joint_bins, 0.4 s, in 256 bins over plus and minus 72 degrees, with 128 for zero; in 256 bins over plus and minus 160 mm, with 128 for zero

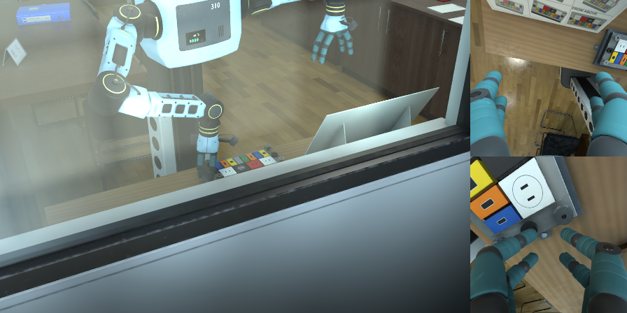R joints 63 43 -106 120 -122 77 -57, 295 -135 65, -6 -7 -100, 78 -62 -1, 27, tips 18 -21 130, 19 22 131, -19 22 131, -19 -22 131. L joints 117 98 -103 133 -83 103 -54, 322 361 338, 0 0 -100, 0 -100 0, 112, tips 19 66 131, 19 -66 131, -19 -66 131, -19 66 131. Torso joints 789. Base. Camera 1538 -896 966, -71 49 -51, 59 81 -3

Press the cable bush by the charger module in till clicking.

127 127 128 125 127 126 127 79 128 126 129 128 128 128 128 128 128 128 128 128 128 127 128 127 128 128 128 255 128 128 128 128 128 128 128 128 128 128 128 128 128 128 128 128
